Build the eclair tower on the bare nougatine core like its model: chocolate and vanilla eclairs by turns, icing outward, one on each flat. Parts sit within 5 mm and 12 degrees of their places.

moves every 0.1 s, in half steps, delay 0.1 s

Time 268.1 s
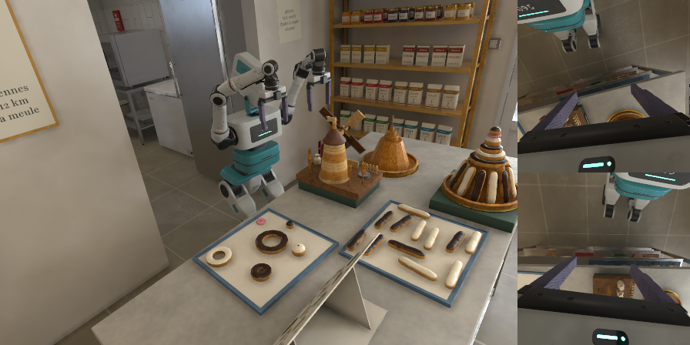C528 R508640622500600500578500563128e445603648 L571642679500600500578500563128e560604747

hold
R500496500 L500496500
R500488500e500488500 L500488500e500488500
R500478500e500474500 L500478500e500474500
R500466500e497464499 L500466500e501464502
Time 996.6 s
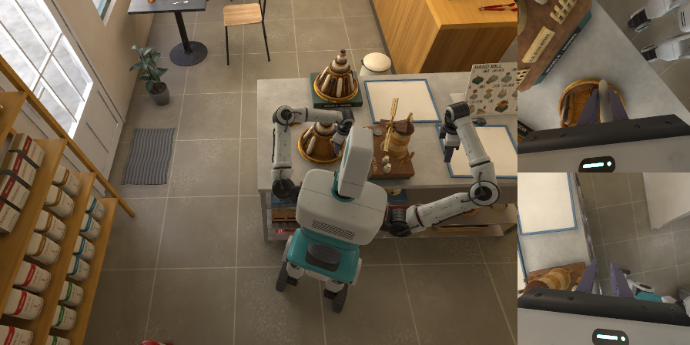C558 R684796449525597492469500405032e680758385 L591860510496600507445504416024e522778493

L556516581515474519500
L531532575512480514500
L505540556508488509500
L489542534503494505500
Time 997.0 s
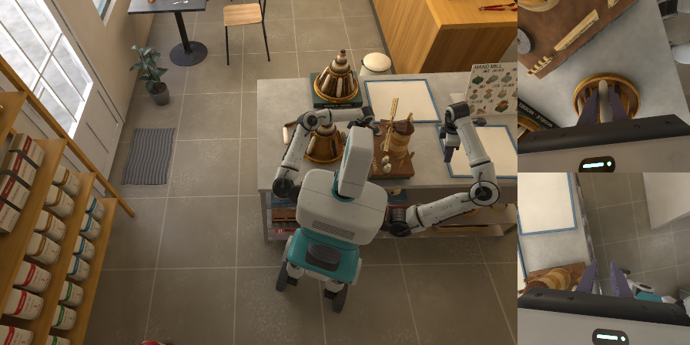C558 R684797449525597492469500405032e680758385 L600866524483598514458505409024e542786491

L488526517
L494510506
hold
hold
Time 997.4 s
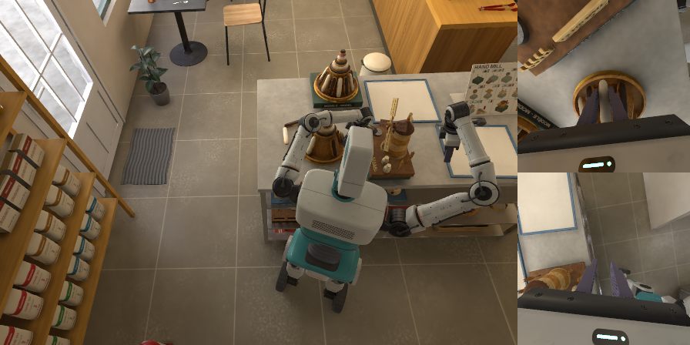C558 R684796449525597492469500405032e680758385 L599869526482597514459505409024e542788491

hold
L491516503
L482532505502498501500e490502505
L481536507
L485528508
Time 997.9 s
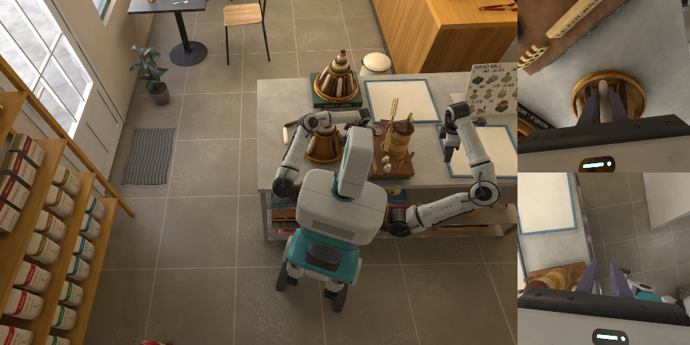C558 R683796449525597492469500405032e680758385 L596874527481597515459506409024e540789492

L490522505
L492514504
L495508503
L497504501500500500510
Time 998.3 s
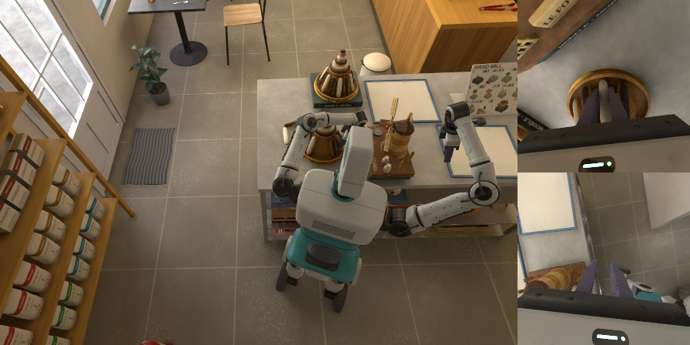C558 R684796449525597492469500405032e680758385 L594878528481597515460506409024e539790493

L498502499500500500507
hold
L500502500
hold
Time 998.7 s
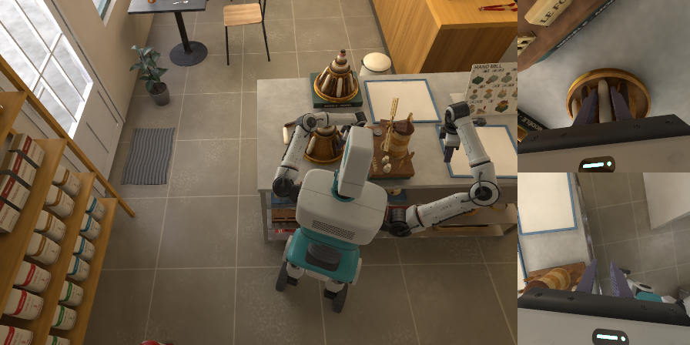C558 R683796449525597492469500405032e680758385 L594878528481597515460506409031e539790493

hold
L510484495
L520468492
L531448489499500497500
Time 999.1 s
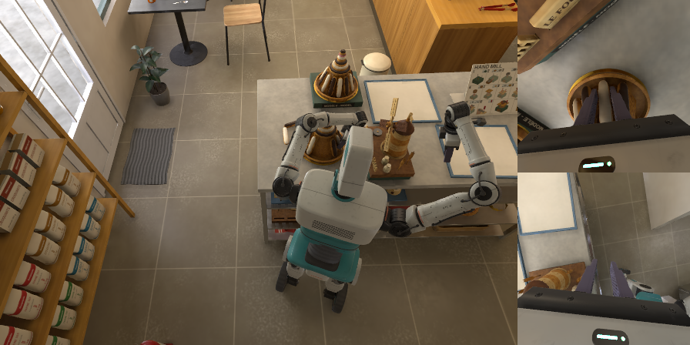C558 R683796449525597492469500405032e680758385 L596875527482597515459506409031e540789493

L535430495498498493500
L527414519493488481500
L513408550489478469506
L495412574487470462500
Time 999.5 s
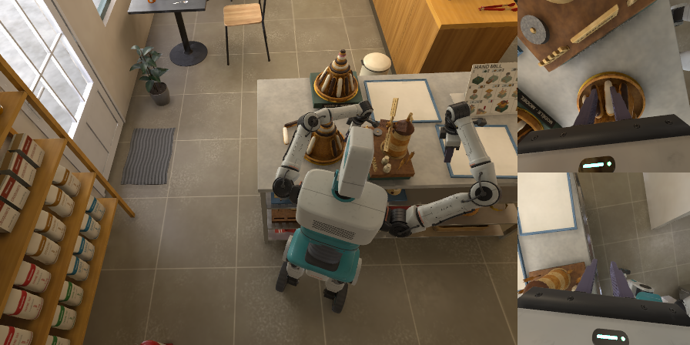C558 R684796449525597492469500405032e680758385 L602858531494599509468507405031e539785492

L481424584486468460500
L469436589488468460500
L455446588489468461500
L436464587491468462500
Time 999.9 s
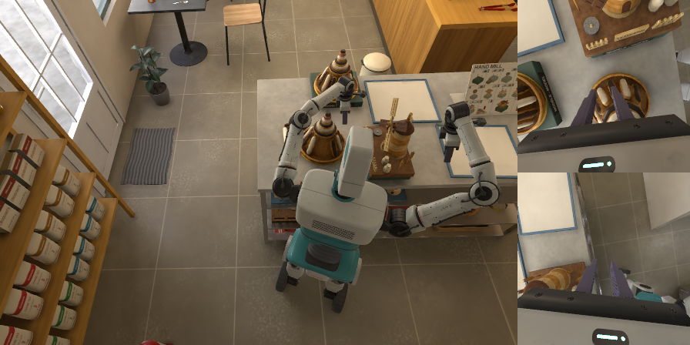C558 R684797449525597492469500405032e680758385 L595843550522597501494502400037e529787496

L421486582493470462500
L412510572496472465500
L405528560500476468500e380528508
L403544549503480472500
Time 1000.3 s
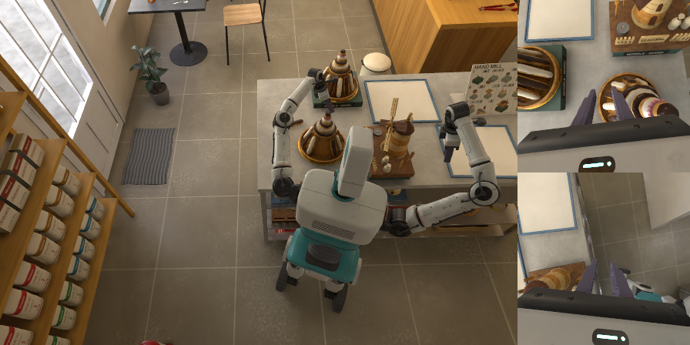C558 R683796449525597492469500405032e680758385 L577844566547588505515497401037e506793499

L401554542504482476500
L403562534505484478500
L406566531507486479500
L407572527509488480500
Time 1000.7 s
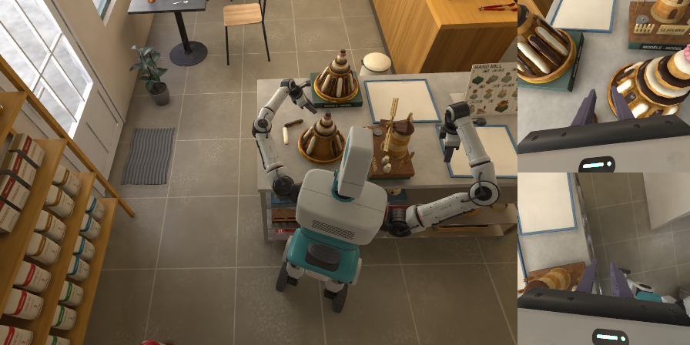C558 R684796449524597492469500405032e680758385 L555857574560578514526497404037e484803496

L410576526510490482500
L424576520507492485500
L442570517506492489500
L462560513504494493500
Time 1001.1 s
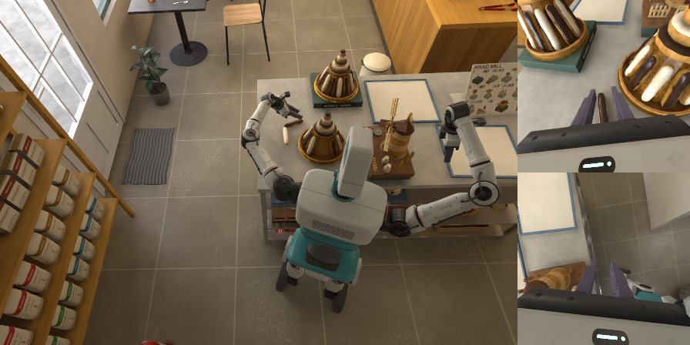C558 R683796449525597492469500405032e680758385 L539873579568570523533499405037e474815492

L480548508
L492528504503500499500
hold
hold
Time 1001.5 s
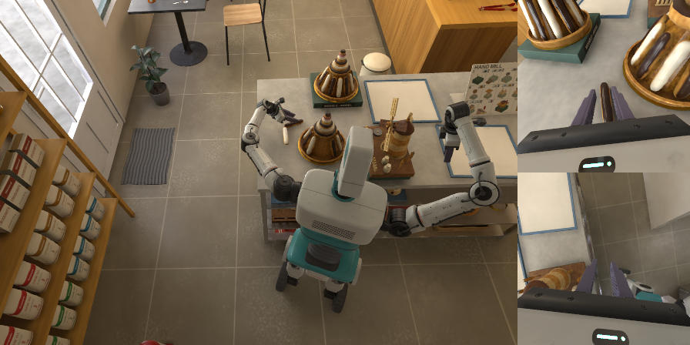C558 R684796449525597492469500405032e680758385 L536880580569568525533500406037e473819491

hold
hold
L508518502498498499500
L516536503498496499500
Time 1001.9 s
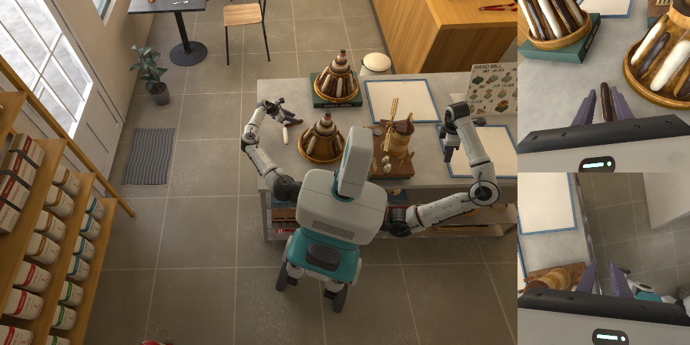C558 R683796449525597492469500405032e680758385 L536881580569568525534500406037e474820492

L516538503e513510504
L510530503500498500496
L504518501
L502512501
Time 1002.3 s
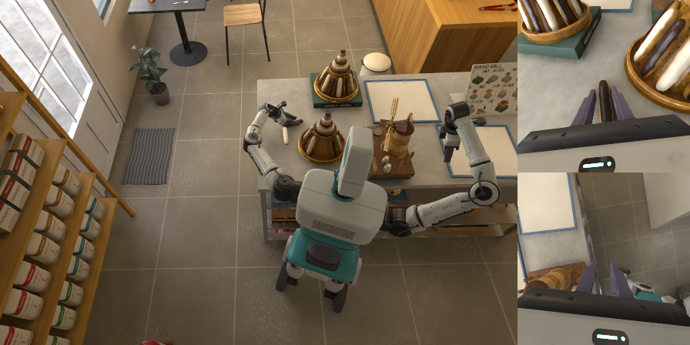C558 R684796449525597492469500405032e680758385 L539887581569568526536500407037e476822493

L502506501
L500504500500500500496
L500502500500500500496
L500500500500500500496
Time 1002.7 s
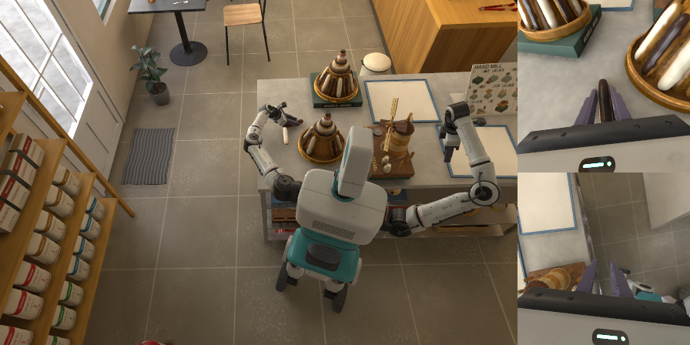C558 R684796449525597492469500405032e680758385 L539888581569568526536500407029e477822493

L501500498500500500496
hold
L500500500500500500496
hold
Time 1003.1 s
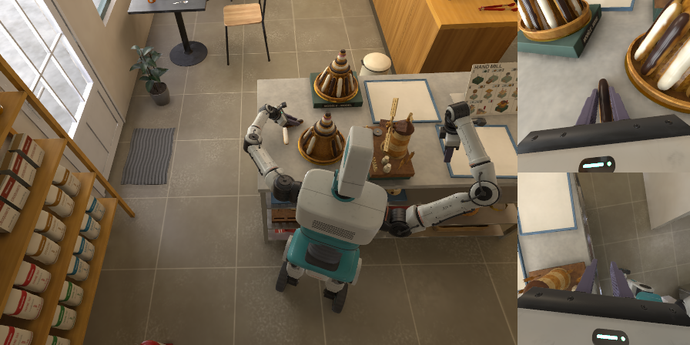C558 R684796449525597492469500405032e680758385 L539888581569568526536500407026e477822493

L500500500500500500496
hold
L500496500500500500496
L500482500
L499464497501502503500
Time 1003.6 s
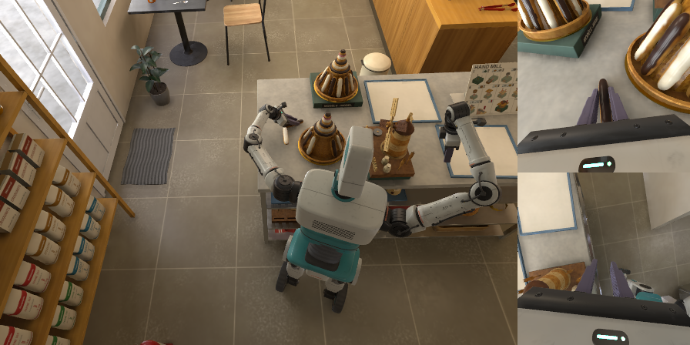C558 R684796449525597492469500405032e680758385 L539888581569568526536500407024e476822492

L495446488501508504500
L491434476499518508496
L486442451498536518500
L481458429500552527500
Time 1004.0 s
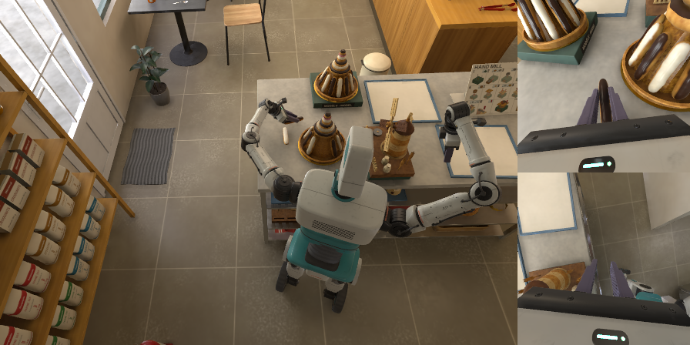C558 R683796449525597492469500405032e680758385 L538876577567572519526502403023e474814492

L476470417502558532500
L475478414506560533500
L477484413509560532500e487462489
L480488412509558530500e481464486
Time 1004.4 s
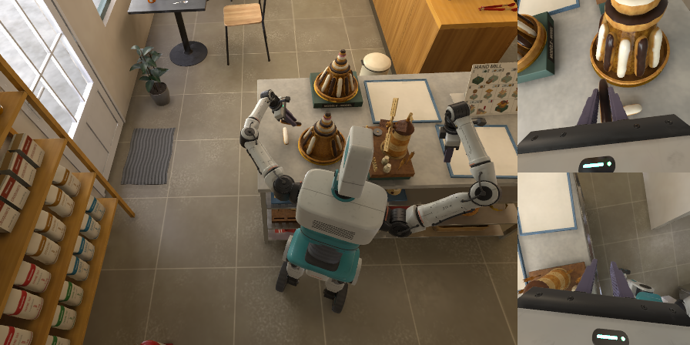C558 R684796449525597492469500405032e680758385 L533870559551586497483507402023e472806490

L484488411511558531500
L489488410514558530500
L498488413516558530500
L508490416516558528500
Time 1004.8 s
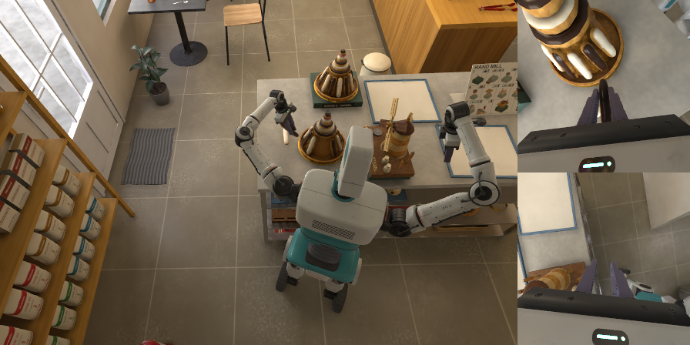C558 R683796449525597492469500405032e680758385 L529867540527596490442508419023e467801486

L518490424519558525500
L528490431520558521500
L538488441524560518500e508476501
L544490447525560514500e513476504
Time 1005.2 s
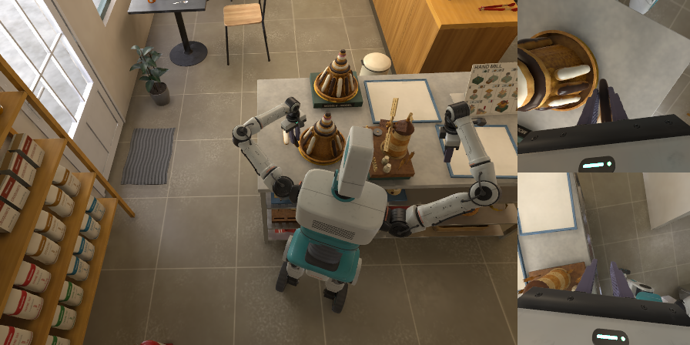C558 R683796449525597492469500405032e680758385 L534865524506600498412504453023e467796485

L550492455527560509500e513482504
L556494461528560505500
L559496466527560500500
L564500472527560496500
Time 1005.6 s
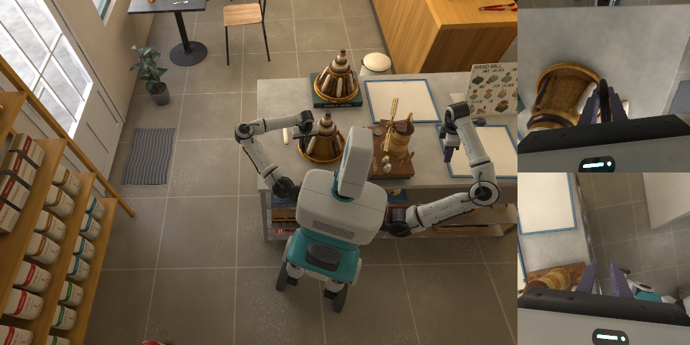C558 R684796449525597492469500405032e680758385 L545863515503598519400504498023e470793487

L561510480523554493500
L555520486520546492500
L541530496513532494500
L527534507508518496500
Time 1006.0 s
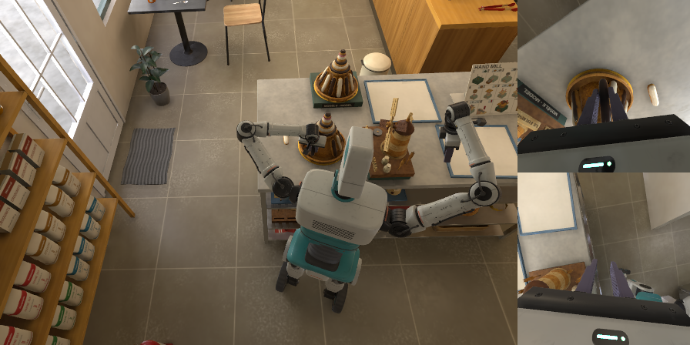C558 R684796449525597492469500405032e680758385 L558866511517593531407505536023e472796488

L515524507e506504506
L503508503501502498500
hold
hold
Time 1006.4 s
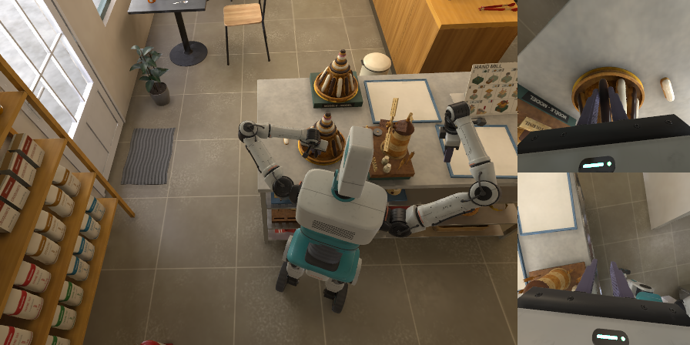C558 R684796449525597492469500405032e680758385 L560870512520593532409506541023e472797489

hold
hold
L506514508
L510530516
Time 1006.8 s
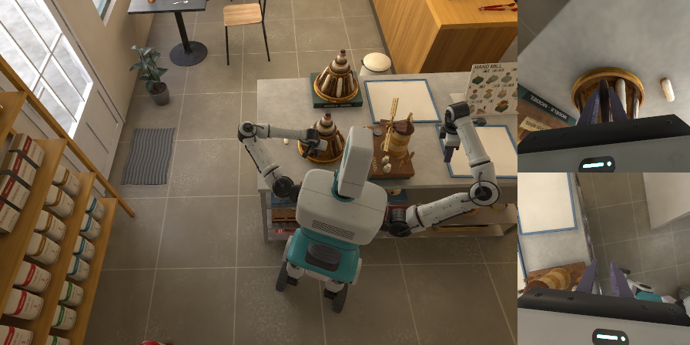C558 R683796449525597492469500405032e680758385 L561871513520593532409506541023e473797489

L509534518
L508530515
L505522510
L502514507
